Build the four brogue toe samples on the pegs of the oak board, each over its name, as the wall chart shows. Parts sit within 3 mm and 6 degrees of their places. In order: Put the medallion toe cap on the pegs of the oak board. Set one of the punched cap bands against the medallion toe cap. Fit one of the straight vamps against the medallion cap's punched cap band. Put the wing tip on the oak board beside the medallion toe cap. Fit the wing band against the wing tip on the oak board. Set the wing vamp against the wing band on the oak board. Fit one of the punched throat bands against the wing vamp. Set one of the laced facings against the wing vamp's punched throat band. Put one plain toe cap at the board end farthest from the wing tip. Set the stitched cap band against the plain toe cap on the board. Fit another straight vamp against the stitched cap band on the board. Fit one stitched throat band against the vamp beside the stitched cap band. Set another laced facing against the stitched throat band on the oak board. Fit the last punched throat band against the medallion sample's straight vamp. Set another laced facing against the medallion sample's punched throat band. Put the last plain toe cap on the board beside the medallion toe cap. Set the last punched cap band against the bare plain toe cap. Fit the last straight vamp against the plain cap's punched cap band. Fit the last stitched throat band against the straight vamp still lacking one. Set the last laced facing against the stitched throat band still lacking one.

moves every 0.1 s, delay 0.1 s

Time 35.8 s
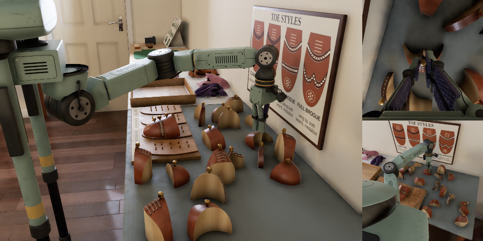C523 R566613496500600500419500441010e480563522

hold
hold
R500498500
R500487500
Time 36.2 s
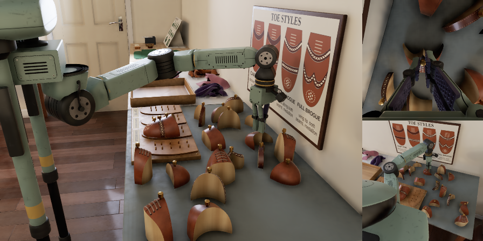C523 R566613496500600500419500441009e480563522

R500472500
R500454500
R500444499
R498440499500499500500
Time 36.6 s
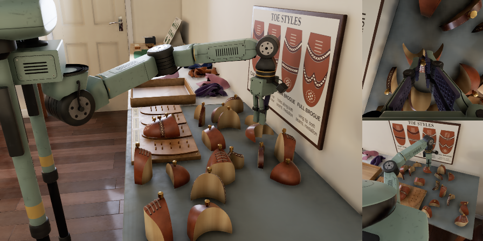C523 R566606496500600500419500441009e480557520

R493445498501498500500
R481459497501493500500
R466475494500488500500
R452491493500483501500
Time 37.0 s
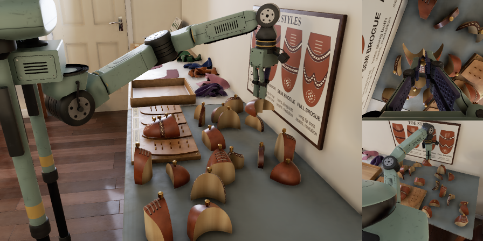C523 R562580495501600500422501437009e479546517

R443497491499480501500
R439501490499478501500
R439501490499478501500e457496527
R438501490499478501500
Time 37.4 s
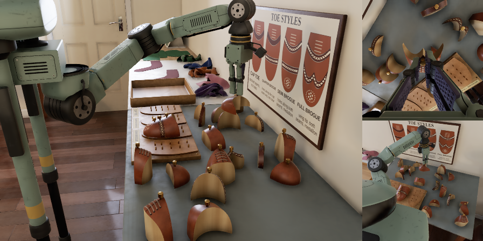C523 R540578492501600500442501419009e462542529

R439501490499478501500
R438501490499477502500
R437503490499477502500
R439509490499478501500
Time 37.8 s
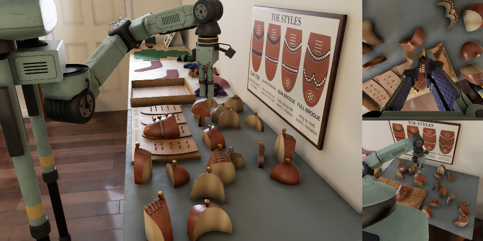C523 R515578487501600500470501405009e443539538

R442516490500479501500
R443524490500480501500e461513513
R447530491499481501500e467522514
R461537494499486501500e474522512
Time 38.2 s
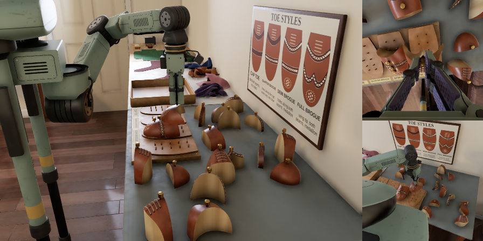C523 R490584483501600501500501400009e424538542

R477539496499492501500
R489535498499496501500
R496525499
R499514500
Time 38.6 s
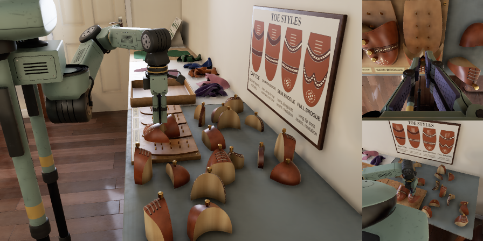C523 R479599481500600500515500401009e416546546

hold
R500500500
hold
hold
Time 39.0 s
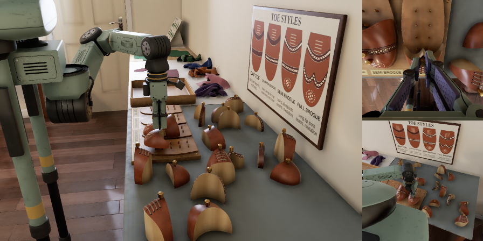C523 R478603481500600500515500401009e416547546

R500502500
R500504500
R500506500500499500500
R500506500
R500506500
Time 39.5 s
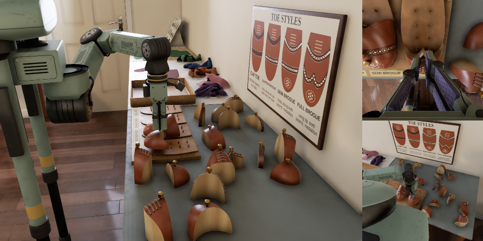C523 R478604481500600500515500401009e416548546

R500505500
R500505500
R500505500
R500504500
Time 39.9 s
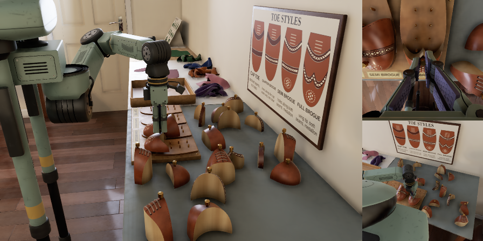C523 R478606481500600500516500401009e416548547

hold
hold
R499500500500500500517
hold
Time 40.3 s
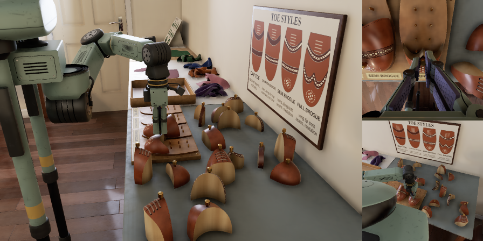C523 R478608481500600500516500401009e416549547

R500500500
hold
hold
hold
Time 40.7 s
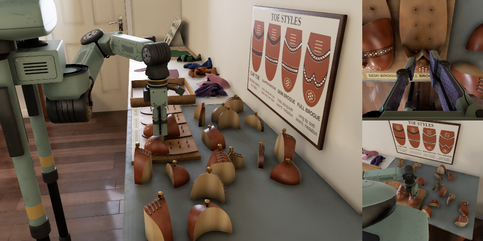C523 R478608481500600500516500401026e416549547

R500499500
R502490499500502500500
R505480498500505500500
R516479493500515500500
R528485488500526500500
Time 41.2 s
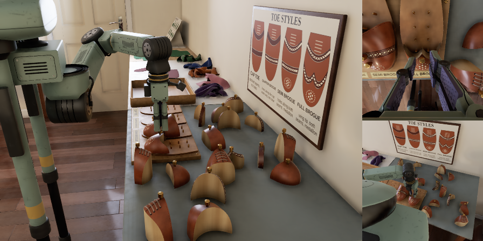C523 R480602481500600500510500401026e417547546

R538492485500535500500
R543497483500539500500
R545499482500541500500
R546499481501542500500
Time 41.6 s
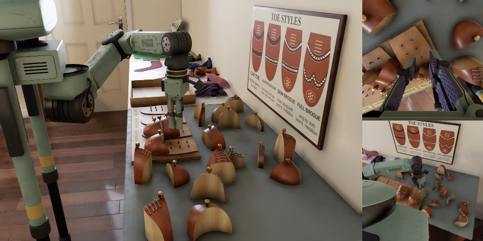C523 R494599475500600499467499406026e436549544

R546500481500542499500
R545500482500542499500
R545500482500543499500e541503477
R544500482500542499500e535497476
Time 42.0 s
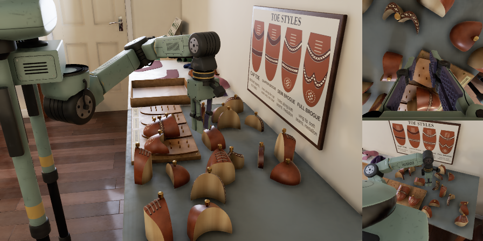C523 R515599466499600500414499449026e458555537

R543502482500540499500e532501477
R540505484500536499500
R529510489500526499500
R516515494500515499500
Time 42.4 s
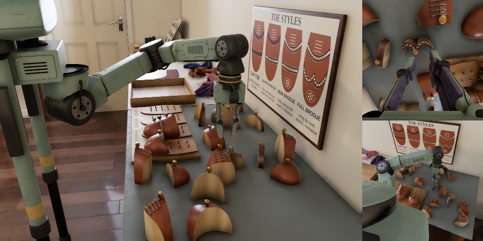C523 R532600459499600500400499501026e473555526

R507512498500507499500
hold
hold
hold
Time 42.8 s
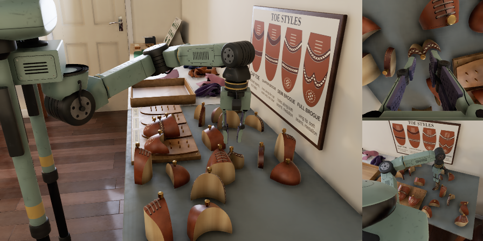C523 R535604458499600500401499511026e477558524

hold
R500507501
R500513501
R500516501
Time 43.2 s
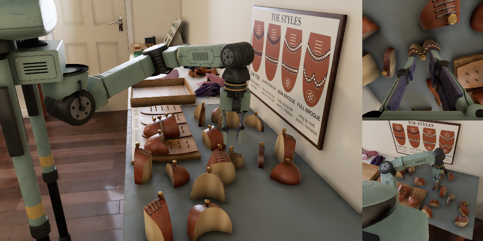C523 R535606458500600500401500511026e476559525

R500514500
R500511500
R500508500
hold
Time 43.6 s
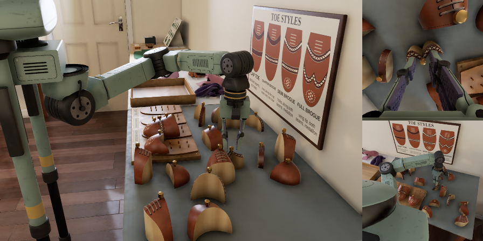C523 R535611458500600500401500511026e476562525

R499501500
hold
R500500500
R500500500500500500474
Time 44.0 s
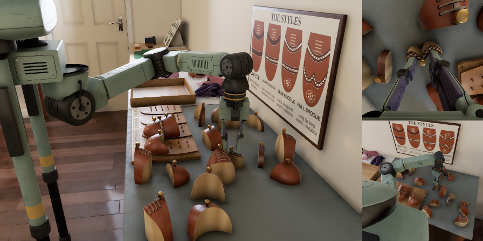C523 R535612458500600500401500511026e476562526

hold
R500500500
hold
hold
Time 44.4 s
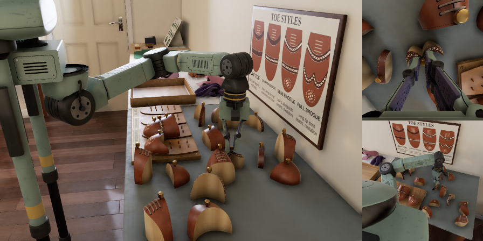C523 R535612458500600500401500511011e476562526

hold
hold
hold
R500498500
